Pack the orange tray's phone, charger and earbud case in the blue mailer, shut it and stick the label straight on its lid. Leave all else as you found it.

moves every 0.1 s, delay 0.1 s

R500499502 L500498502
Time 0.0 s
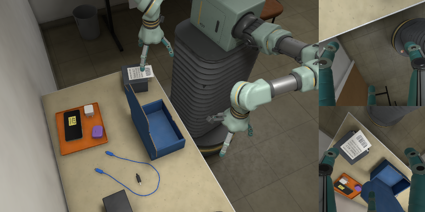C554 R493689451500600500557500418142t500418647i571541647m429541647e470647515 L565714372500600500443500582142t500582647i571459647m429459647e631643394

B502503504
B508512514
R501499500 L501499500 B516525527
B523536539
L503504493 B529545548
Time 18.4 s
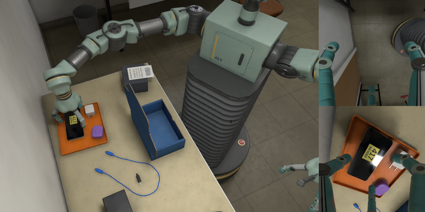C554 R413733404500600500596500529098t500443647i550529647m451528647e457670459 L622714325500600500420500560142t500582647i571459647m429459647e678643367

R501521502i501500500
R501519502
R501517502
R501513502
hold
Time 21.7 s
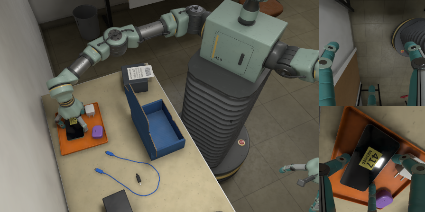C554 R413742403501600501596499529089t500443646i544526646m458526646e458677457 L622714325500600500420500560142t500582647i571459647m429459647e678643367

hold
Rt500521498i484488497m518487496
Rm514487496
hold
hold
R501500503
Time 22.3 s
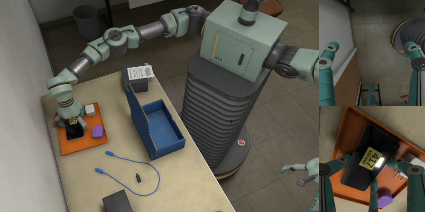C554 R413742403502600500596498530076t500444646i534525646m468525645e458677457 L622714325500600500420500560142t500582647i571459647m429459647e678643367

R501497503
R501495503
R501493503
R501489503
R501486502i495490498
R501480502
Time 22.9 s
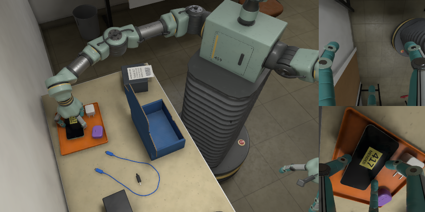C554 R413740403502600501596497529071t500445646i530524645m472524645e458676457 L622714325500600500420500560142t500582647i571459647m429459647e678643367

R502478502
R502482502
hold
hold
hold
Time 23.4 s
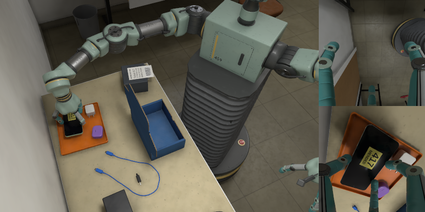C554 R413734403502600501596498529071t500445646i530524645m472524645e458673457 L622714325500600500420500560142t500582647i571459647m429459647e678643367

hold
R504492510
R507487518500499500500
R509481526
R512478530
R516476533500499500500
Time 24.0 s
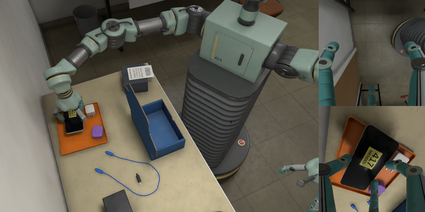C554 R414732407502600501595498530071t500445646i530524645m472524645e455670464 L622714325500600500420500560142t500582647i571459647m429459647e678643367

R520474535
R524471538
R528470540500499500500
R532469541500499500500
R535469540500498500500
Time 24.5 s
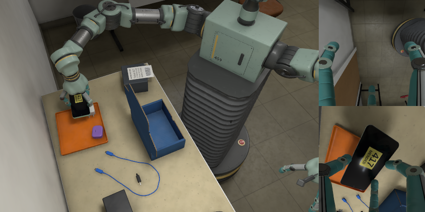C554 R422722420502600501595498531071t500445646i530524645m472524645e451662484 L622714325500600500420500560142t500582647i571459647m429459647e678643367

R538470538
R540470536
R541471534500499500500
R543472533500499500500
R545473531500498500500
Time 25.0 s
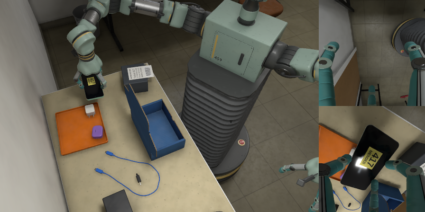C554 R438710436501600501594499533071t500445646i530524645m472524645e451657506 L622714325500600500420500560142t500582647i571459647m429459647e678643367

R547474529
R549475526
R551477523500499500500
R553478519
R555480515500498500500
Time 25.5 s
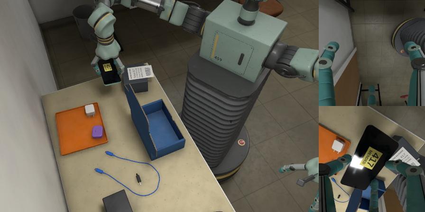C554 R454701445501600500594499534071t500445646i530524645m472524645e453655514 L622714325500600500420500560142t500582647i571459647m429459647e678643367

R556483510
R557485504
R557490496
R556494488500499500500e501485466
R553500479500498500500e501485456
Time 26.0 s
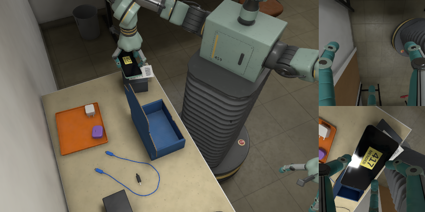C554 R478695447500600500593500536071t500445646i530524645m472524645e454651510 L622714325500600500420500560142t500582647i571459647m429459647e677643367

R549505471e501488448
R543510463500498499500e502492442
R537513458
R530516454
R525518452499499500500
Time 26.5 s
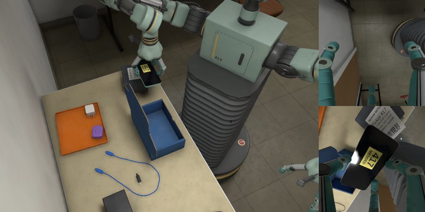C554 R494698436500600501593500538071t500445646i530524645m472524645e454647493 L622714325500600500420500560142t500582647i571459647m429459647e677643367

R519521451499498500500
R516522450
R511523449
R509524449
R506524448499499500500
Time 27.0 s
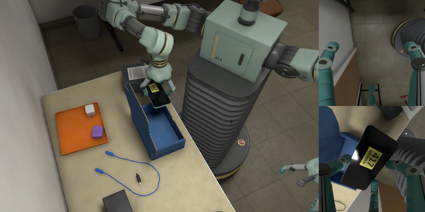C554 R502707414500600501592499539071t500445646i530524645m472524645e459650467 L622714325500600500420500560142t500582647i571459647m429459647e678643367

R504524450
R502521456499498501500
R501517465
R500511478
R500505489
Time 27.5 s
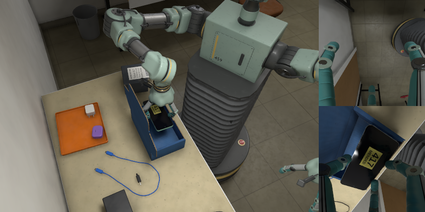C554 R503715398500600501591500541071t500445646i530524645m472524645e463654455 L622714325500600500420500560142t500582647i571459647m429459647e678643367

hold
hold
R500498501
hold
R500500501
R500509502
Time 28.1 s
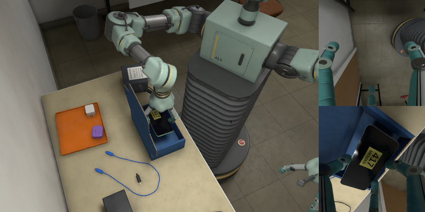C554 R503717394500600500591500541071t500445646i530524645m472524645e464655453 L622714325500600500420500560142t500582647i571459647m429459647e678643367

R500520502
R500534502
R500544501
R500545502
R500540502
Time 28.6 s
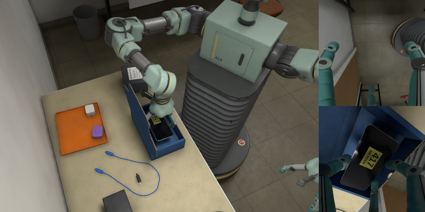C554 R503728394500600500591500541071t500445646i530524645m472524645e463661452 L622714325500600500420500560142t500582647i571459647m429459647e678643367

R500531502
R500524502
R500519501
R500516501i494492498m507489498
R500511501t500514500i500496500m500493500
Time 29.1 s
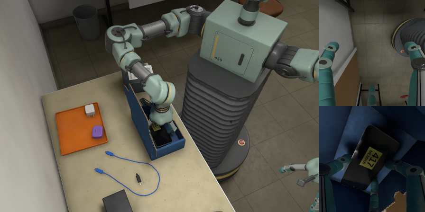C554 R503739394500600500591500541071t500445646i530524645m472524645e462670451 L622714325500600500420500560142t500582647i571459647m429459647e678643367

Rt500504500i512500501m488500501
Rt500496500i521504501m478505501
Rt500496500i523505501m476506501
Rt500496500i520506500m478507500
Ri511503499m489503500
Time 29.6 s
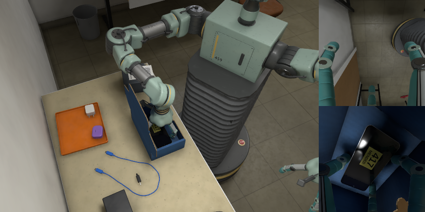C554 R503742394500600500591500541101t500441646i551529647m450530646e462672450 L622714325500600500420500560142t500582647i571459647m429459647e678643367

Rt500499500i502501500m498500500
Ri498499500
Rt500501500i496499500m503498500
Rm502499500
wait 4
R499498501
hold
hold
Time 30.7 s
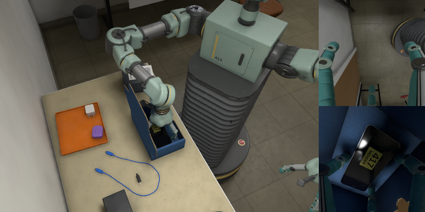C554 R503742394500600500591500541103t500441646i551530646m448530646e462672450 L622714325500600500420500560142t500582647i571459647m429459647e678643367

hold
R499489501
R499479501
R500465501
R501454503
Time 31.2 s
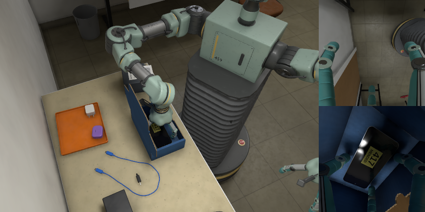C554 R502737394500600500591500541103t500441646i551530646m448530646e462668451 L622714325500600500420500560142t500582647i571459647m429459647e678643367

R502444511500499500500
R503440521500498500500t500503500i496497500m504498500
R503442536500496500500t500510500i489493500m511494500
R502447548500494499500t500510500i489493500m511494500
R498453558501494499500t500508500i489494500m511494500
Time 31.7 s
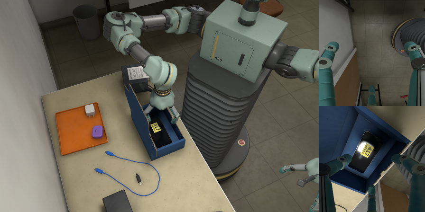C554 R503718401499600500590500543089t500447646i545526646m454526646e462657456 L622714325500600500420500560142t500582647i571459647m429459647e678643367

R492458562501493500500t500505500i489494500m511494500
R483463562501493500500t500506500i496498500m505497500
R473468561500493500500t500510500i496498500m504497500
R462475557500494500500t500501500i498499500m502499500
R452482552500494500500t500505499i491495498m509495498
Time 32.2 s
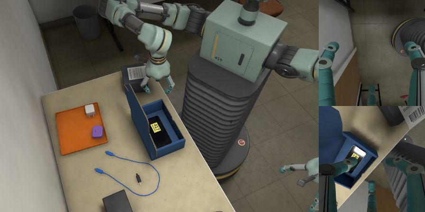C554 R496702425500600500585500552065t500459647i535520646m465520647e455648482 L622714325500600500420500560142t500582647i571459647m429459647e678643367

R443491543501493500500t500501500i499499500m501499500
R437499533501493500500t500508499i494496499m507496499
R432507522501493500500t500502500i502501501m498501501
R430513513500493500500t500503500i496498500m504498500e498511532
R430519503500493501500t500499501i503502501m497502501
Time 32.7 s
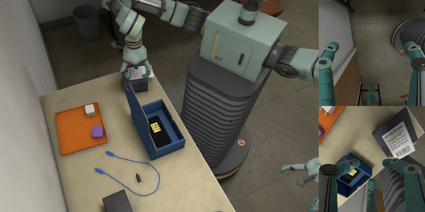C554 R473702437501600500580499559055t500463646i530517646m470517646e453652504 L622714325500600500420500560142t500582647i571459647m429459647e678643367

R431523495500493501500
R432526488500494501500
R434528482500494501500
R437530477500493501500
R440531473500493501500
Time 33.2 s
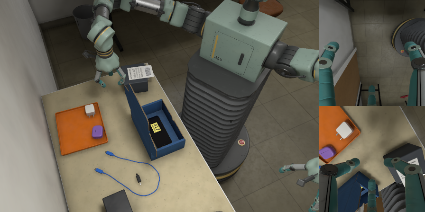C554 R446712433501600501575499566059t500462647i532519647m468519647e451656503 L622714325500600500420500560142t500582647i571459647m429459647e678643367

R443532470500493501500
R448530468500494501500
R457526471499495501500
R468520476499496501500
R481513485
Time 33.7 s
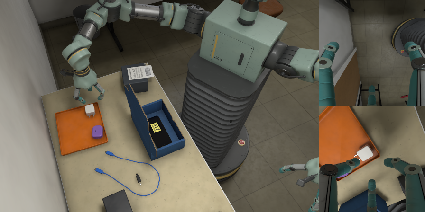C554 R427723422501600501570499572059t500462647i532519647m468519647e451661488 L622714325500600500420500560142t500582647i571459647m429459647e678643367

hold
hold
hold
hold
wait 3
R501498500
